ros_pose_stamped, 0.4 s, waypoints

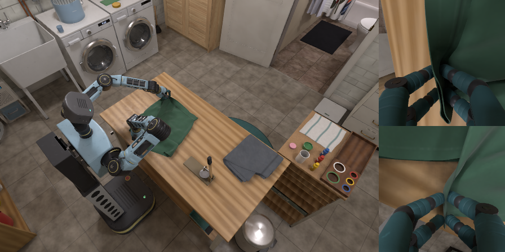R 305 -31 38, 0 1 -100, 51 -86 -1, 0, tips 17 -3 130, 19 12 132, -19 12 130, -19 -4 130. L 705 144 38, 55 1 -84, -84 -1 -55, 0, tips 20 3 132, 19 -12 132, -19 -7 132, -19 8 132. Base. Camera -21 -810 1334, 41 40 -82, 70 -71 1
right_pose: {position: {x: 0.3055, y: -0.0313, z: 0.0382}, orientation: {x: -0.964, y: -0.265, z: 0.000, w: 0.005}}
right_gripper: {position: 0.0000}
right_thumb: {thumb_x: 0.0169, thumb_y: -0.0029, thumb_z: 0.1304}
right_index: {index_x: 0.0186, index_y: 0.0118, index_z: 0.1323}
right_middle: {middle_x: -0.0186, middle_y: 0.0118, middle_z: 0.1304}
right_ring: {ring_x: -0.0186, ring_y: -0.0038, ring_z: 0.1305}
left_pose: {position: {x: 0.7048, y: 0.1442, z: 0.0383}, orientation: {x: -0.680, y: 0.675, z: -0.200, w: 0.203}}
left_gripper: {position: 0.0000}
left_thumb: {thumb_x: 0.0197, thumb_y: 0.0030, thumb_z: 0.1316}
left_index: {index_x: 0.0186, index_y: -0.0123, index_z: 0.1321}
left_middle: {middle_x: -0.0186, middle_y: -0.0074, middle_z: 0.1321}
left_ring: {ring_x: -0.0186, ring_y: 0.0079, ring_z: 0.1322}
base: {forward: 0.0000, left: 0.0000, turn_left: 0.000}

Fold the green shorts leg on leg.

right_pose: {position: {x: 0.3054, y: -0.0313, z: 0.0382}, orientation: {x: -0.964, y: -0.265, z: 0.000, w: 0.005}}
right_gripper: {position: 0.0553}
right_thumb: {thumb_x: 0.0188, thumb_y: -0.0347, thumb_z: 0.1309}
right_index: {index_x: 0.0186, index_y: 0.0349, index_z: 0.1308}
right_middle: {middle_x: -0.0186, middle_y: 0.0348, middle_z: 0.1314}
right_ring: {ring_x: -0.0186, ring_y: -0.0351, ring_z: 0.1308}
left_pose: {position: {x: 0.7049, y: 0.1442, z: 0.0384}, orientation: {x: -0.680, y: 0.675, z: -0.200, w: 0.204}}
left_gripper: {position: 0.0005}
left_thumb: {thumb_x: 0.0184, thumb_y: -0.0230, thumb_z: 0.1143}
left_index: {index_x: 0.0186, index_y: 0.0273, index_z: 0.1050}
left_middle: {middle_x: -0.0186, middle_y: 0.0296, middle_z: 0.1038}
left_ring: {ring_x: -0.0186, ring_y: -0.0284, ring_z: 0.1048}
base: {forward: -0.0001, left: 0.0000, turn_left: 0.000}
